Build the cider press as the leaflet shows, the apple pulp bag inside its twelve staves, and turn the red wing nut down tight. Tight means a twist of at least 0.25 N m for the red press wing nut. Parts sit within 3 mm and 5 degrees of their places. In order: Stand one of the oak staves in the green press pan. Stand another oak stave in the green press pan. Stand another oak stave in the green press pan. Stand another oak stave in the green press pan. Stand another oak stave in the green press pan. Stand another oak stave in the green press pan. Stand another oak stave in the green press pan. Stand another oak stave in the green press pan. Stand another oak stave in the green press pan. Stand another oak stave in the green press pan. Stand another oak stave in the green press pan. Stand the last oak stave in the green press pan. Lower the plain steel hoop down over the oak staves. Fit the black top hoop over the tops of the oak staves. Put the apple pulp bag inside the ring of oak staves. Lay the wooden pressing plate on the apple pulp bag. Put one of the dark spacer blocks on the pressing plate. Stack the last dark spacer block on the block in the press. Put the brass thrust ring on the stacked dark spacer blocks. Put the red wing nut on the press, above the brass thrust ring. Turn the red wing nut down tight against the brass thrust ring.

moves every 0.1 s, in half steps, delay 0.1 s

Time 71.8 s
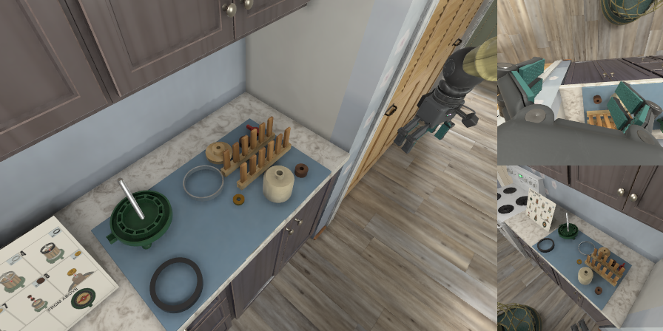C552 R620648390500600499409500458112e626514297

hold
R498500499
R496502499500498503500
R490504500502498504500
R485508503502496507500e509500504
R476510505504494511500e515500507
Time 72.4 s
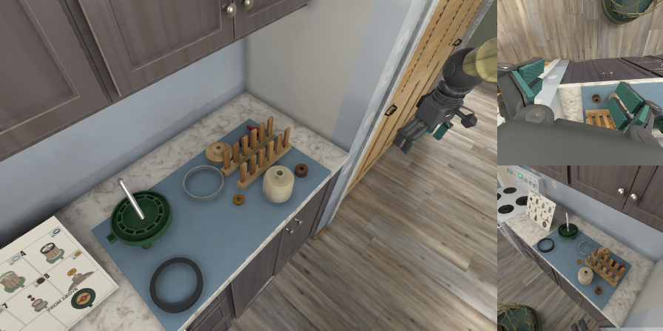C552 R619649390499600500410499457112e627514297

R469512504506492512500e524498508
R465514503508492516500e530498510
R461514505509490517500e537498514
R455512506513490520500e543500516
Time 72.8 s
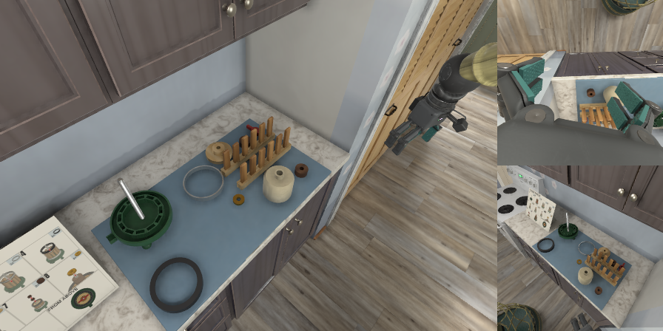C552 R613651391489599503413492452112e631514299

R450512507513490523500e548500516
R448510506516490522500e552502517
R445506506517490523500e558504519
R442500506517490523500e564506521
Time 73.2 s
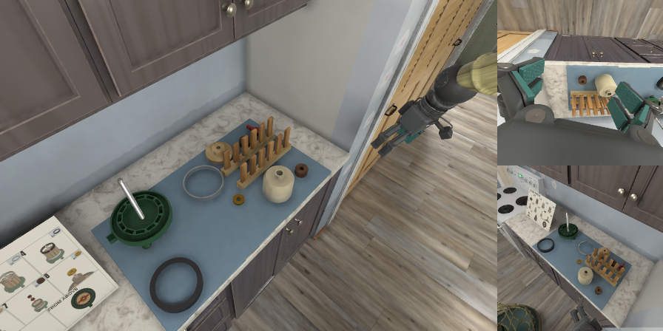C552 R602654392474596511419485444112e640514303

R442498506520492523500e569508522
R444494507520496523500e572510525
R445492506520500523500e575514527
R446490504520504520500e577520531
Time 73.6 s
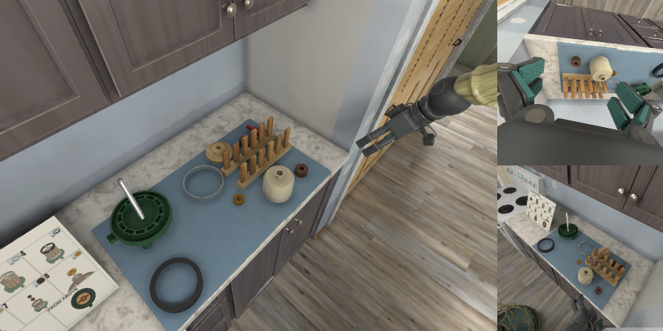C552 R591654394460589521424480438112e653516308

R449490504517508518500e579526535
R454490505513514520500e578532540
R456494504508522519500
R461498505502528517500
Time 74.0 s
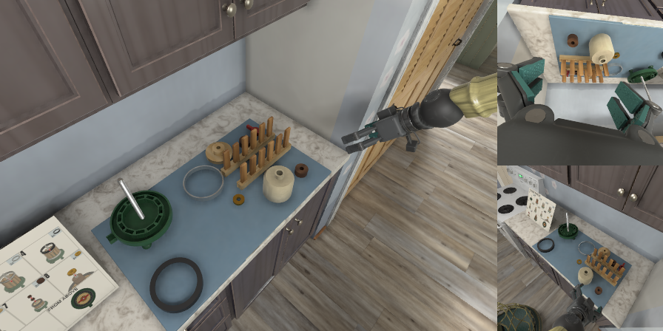C552 R580652395449579534425478438112e667520314

R464502505495534519500
R470506503488542519500e570564563
R480508500483546519500e567570564
R490510497478548519500e564574561
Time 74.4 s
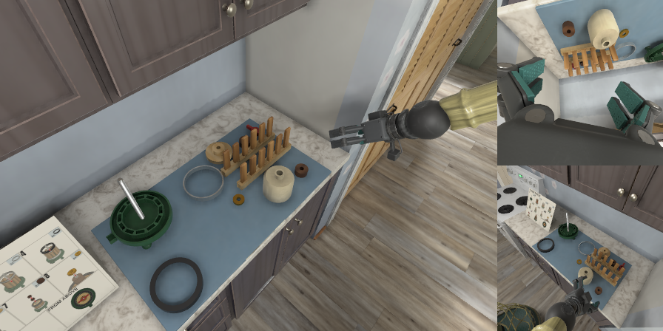C552 R571652396449573547415465462112e680531326

R499510494475550516500e562578557
R509510489473550512500e558578552
R518510483471548511500e556576545
R529508479471546508500e556574538
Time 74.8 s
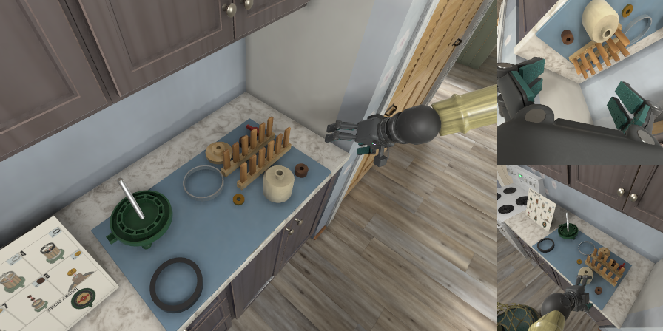C552 R570654395458575550412452498112e693547338

R537506475471544505500e554576531
R542504472470542503500e553574526
R544502468470540500500e550570520
R548498466470538497500e548566516
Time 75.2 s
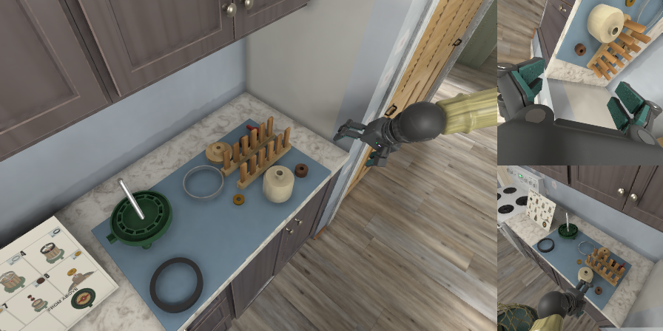C552 R578656390472586544423453543112e705563345

R551496466471534495500e547562511
R552494464471530495500e542558507
R552494464472528494500e542556504
R551492466475526493500e537550501
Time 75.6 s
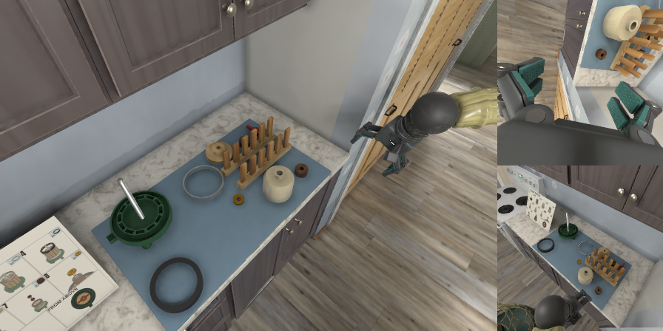C552 R590655383484594529437468571112e716577347

R550490468478522493500e534544498
R547488468479518491500e530540497
R543488470480516493500e525536497
R539488475483514492500e525534497
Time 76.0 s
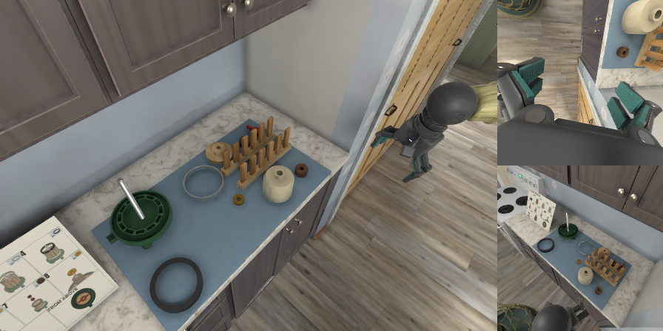C552 R600653376492598516448482584112e725588347

R535488477485512493500e521526496
R530490480488510493500e516518495
R524492485491508496500e511514496
R516494489492504497500e510512497
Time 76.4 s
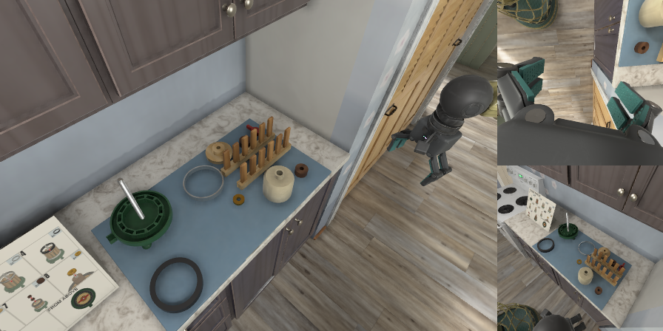C552 R609650371497600505457495590112e730594345

R510496493495502496500e503506500
R504498495
hold
hold
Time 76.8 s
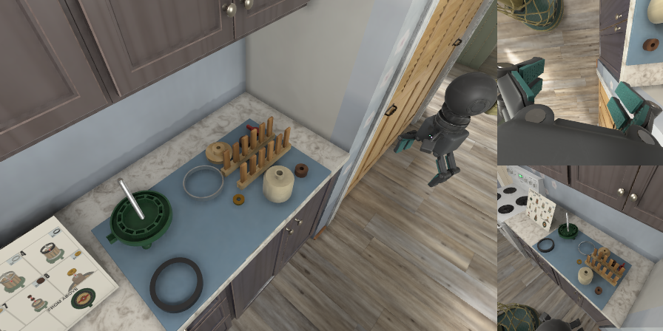C552 R613649369500600500460500592112e731596345

hold
hold
B501500503
B506500513
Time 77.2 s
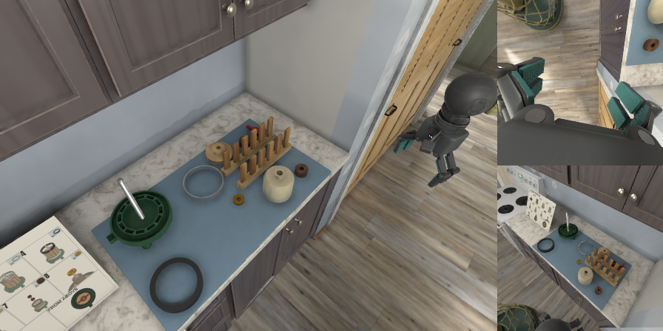C552 R613649369500600500460500591112e731596345

B513500528
R492502504 B520501543
B526501557
B530502564
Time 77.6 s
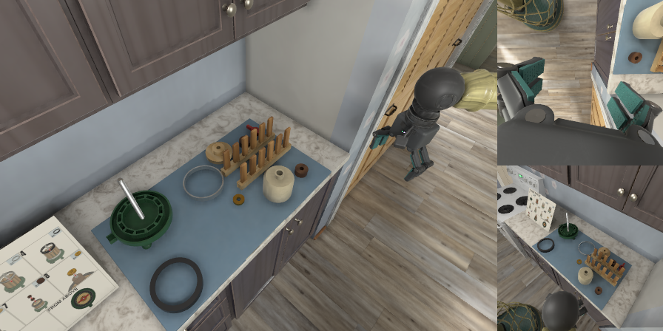C552 R598649373500600500452499588112e718596359

R496500499 B532502568
B531502566
B528502560
B524501550
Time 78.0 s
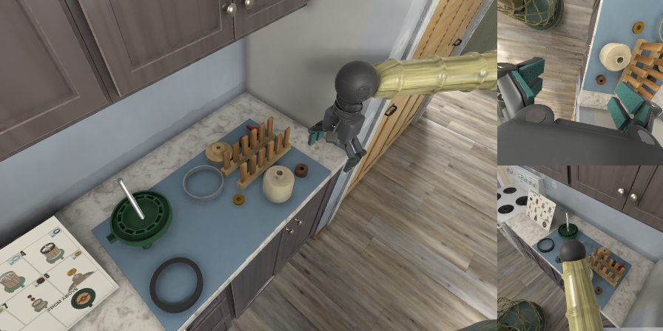C552 R553649379500600500434500575112e678595388

B518501536
R505496497 B510500521
hold
R508496498
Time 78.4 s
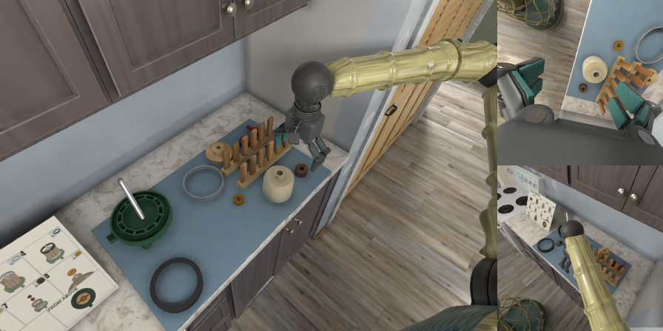C552 R534649378501600500428500569112e653595401

hold
hold
hold
hold
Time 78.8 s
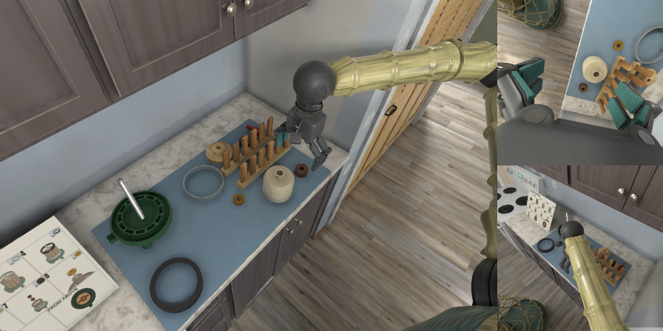C552 R535649378500600500428500569112e654596401

hold
hold
hold
E498499
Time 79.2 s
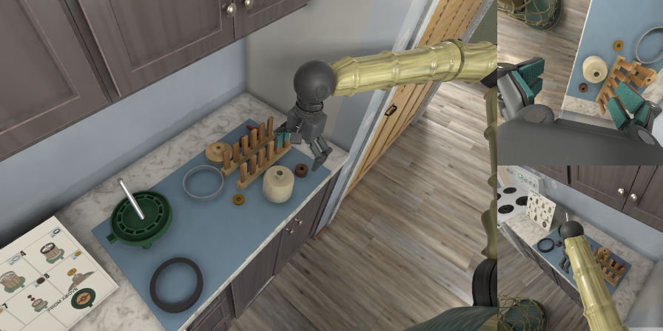C552 R535649378500600500428500569112e654596401

E481494
E452485
E422476
E407471
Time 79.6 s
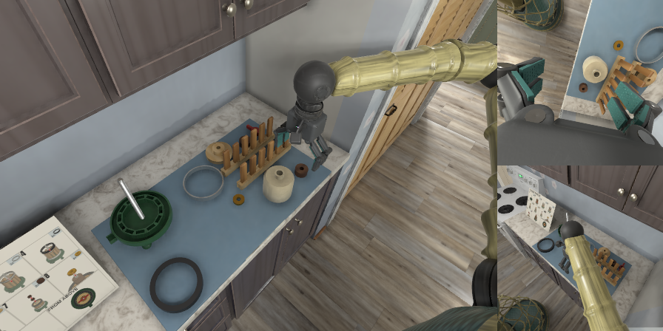C552 R535649378500600500428500569112e654596401

E412473
E439481
hold
hold
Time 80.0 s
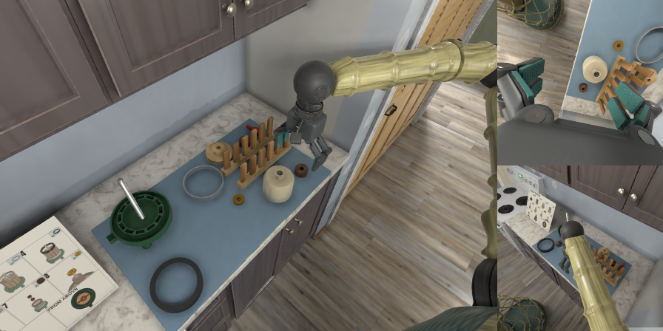C552 R535649378500600500428500569112e654596401

hold
hold
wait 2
R490510508500500500460
R478524517500500500460
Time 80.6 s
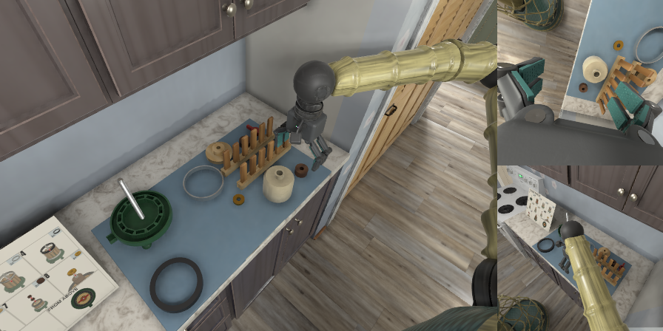C552 R535649378500600500428500569112e654596401

R461544532500500500460
R447558547500500500460
R441566552500500500460
R438568553502500501474
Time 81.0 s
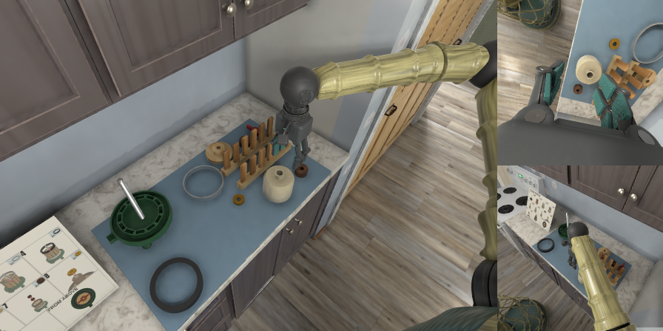C552 R527658385500600500428500569052e647596403

R438568553502500501500
R438566553e439524514
R438568553
R438568553
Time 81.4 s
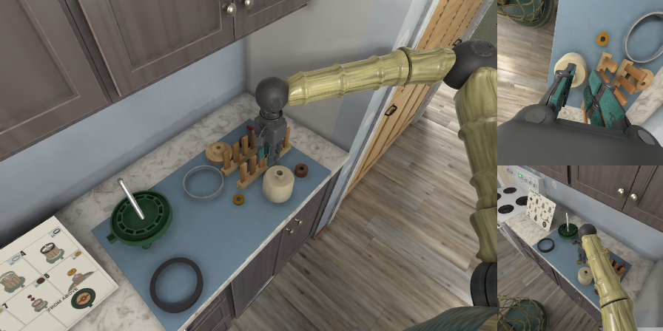C552 R514673397501600500428501569026e633600406

R445560550
R453550541
R467534526
R480520516
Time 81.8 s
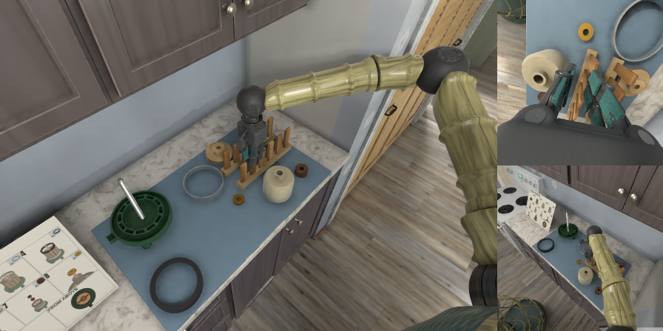C552 R502686407501600499428501569026e620604408

R491508506
R497502501
hold
hold
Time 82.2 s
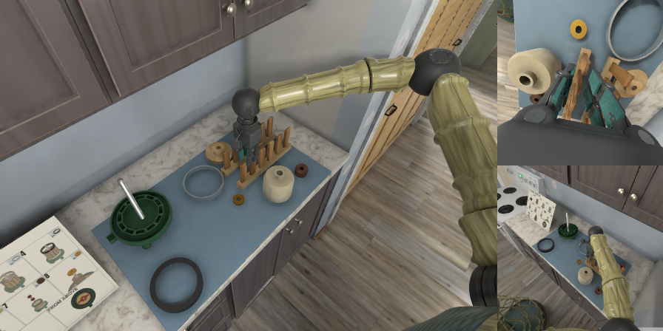C552 R499689410500600500428500569026e617605408

hold
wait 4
R490504496
R484512495500502500500
R486526496
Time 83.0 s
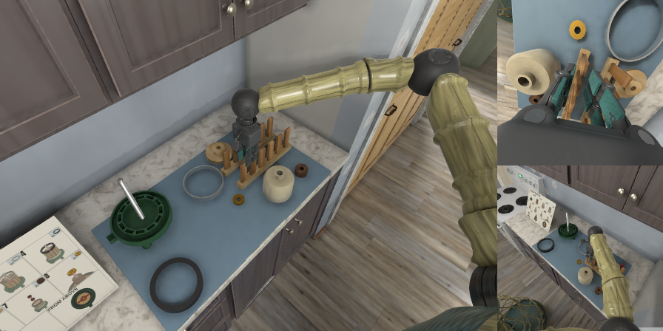C552 R499689409500600500428500569026e617605408

R492536497
R498532499
R500520500
R501508498
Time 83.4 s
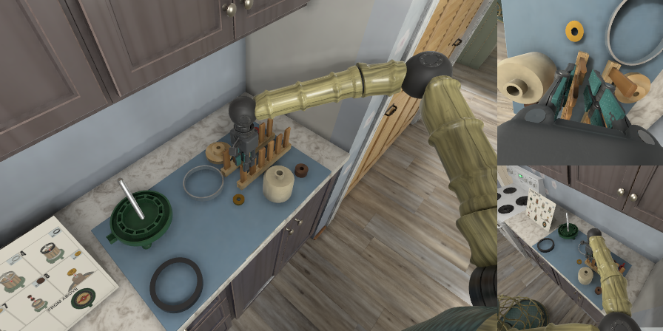C552 R497696409500600500428500570026e614608409

R499502497
hold
R500500500500500500474
hold
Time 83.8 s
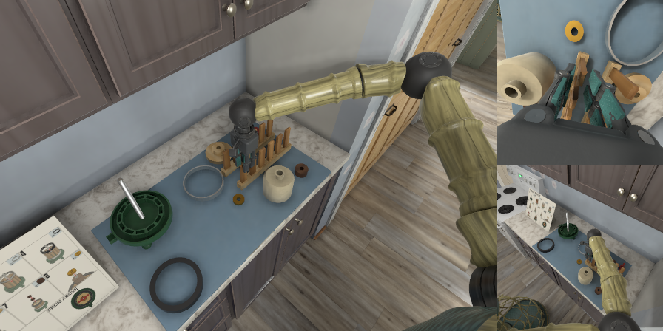C552 R497697409500600500428500570026e614608409

hold
hold
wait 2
R499482497
R499462497
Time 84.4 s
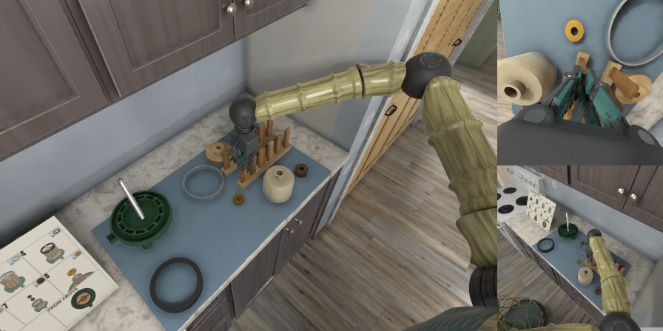C552 R497697409500600500428500570009e614608409

R498446496
R493442493500496500500e499484497
R474446481500488500500
R455452469498478499500
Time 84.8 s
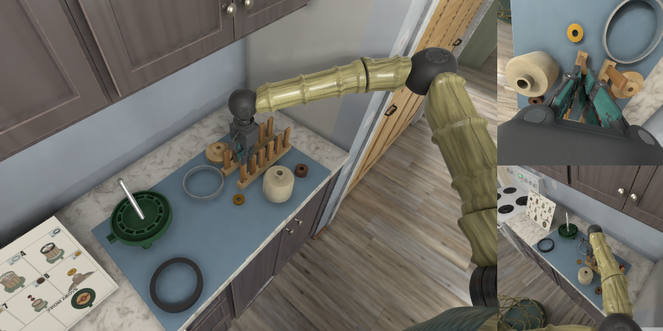C552 R496687408500600500427500569009e615604408

R436460455499470497500
R426466446501464498500
R420480442502462501500
R422490444499462502500
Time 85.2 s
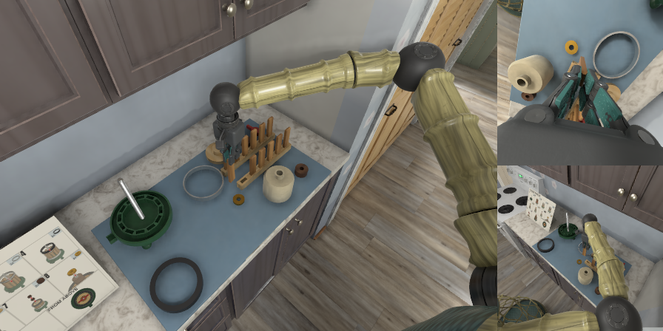C552 R484678400501600500415501552009e602600406

R424496445499462502500
R422498444500462500500e424508482
R423500442500464500500
R421500441500464500500
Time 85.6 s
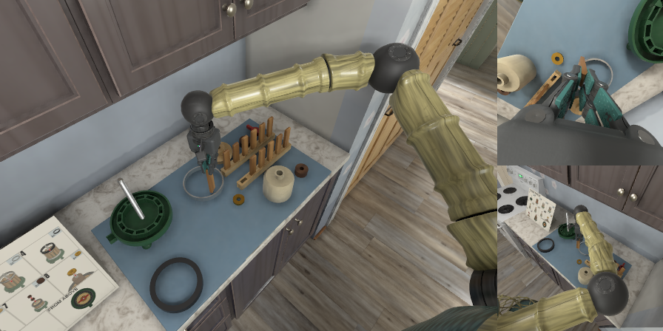C552 R467677387500600500403500525009e585600402

R422498444499462502500
R423500442499462502500
R422500444502462501500
R422500444502462501500
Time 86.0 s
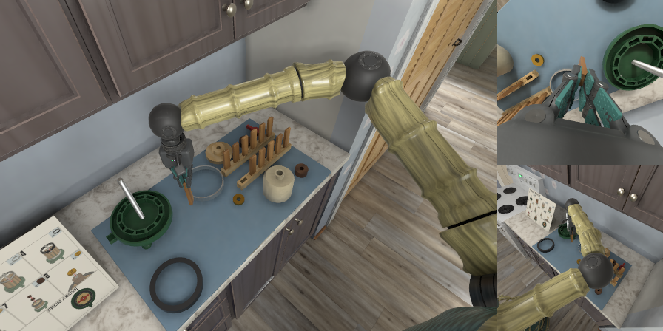C552 R450677375501600499400501497009e567601396

R420498442500462500500
R422500444499462502500
R420500447501464503500
R418500450502464501500
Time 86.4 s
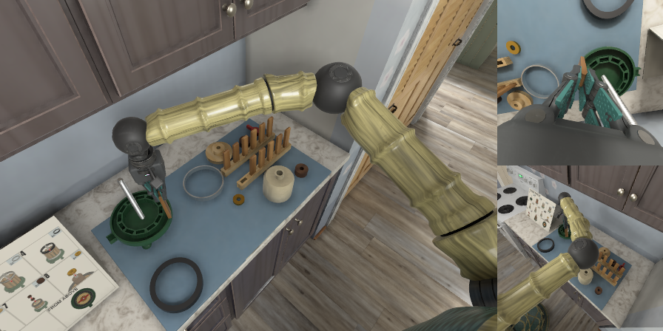C552 R433677362501600499405501469009e550603387

R416498454500462500500
R412500459500462500500
R416500475501468503500
R424500492501472503500
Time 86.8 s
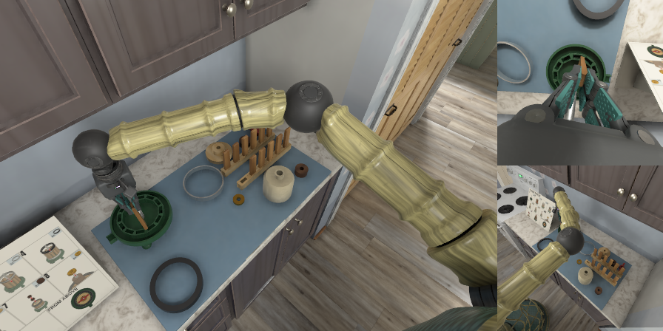C552 R417677353501600499416501446009e532607374

R434498510501482503500
R441498522502492501500
R458498525
R474498519
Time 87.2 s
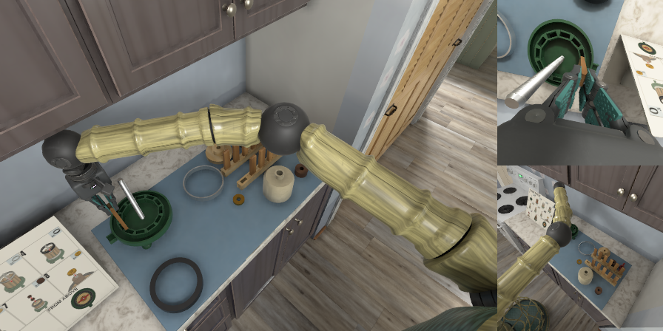C552 R399677353501600499427500432009e519612361

R489498514
hold
hold
hold
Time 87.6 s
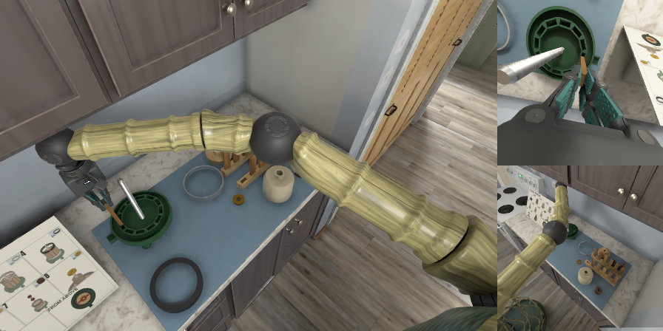C552 R396677356501600500427500432009e516614358

hold
R504504493501500503500
R509506489
R511504490
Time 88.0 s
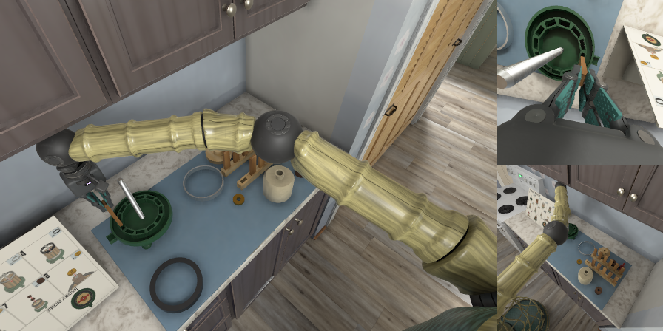C552 R396678355500600500427500432009e517613359

R507502493499498502500
R502506494
R499508497
R500510500
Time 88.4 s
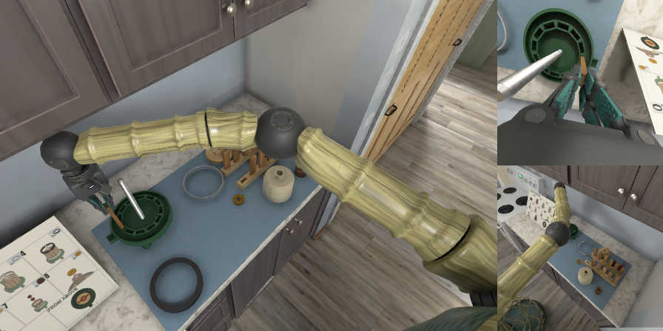C552 R397679354498600500427499431009e519613361

R500512500
R500516500
R500520500
R500522500
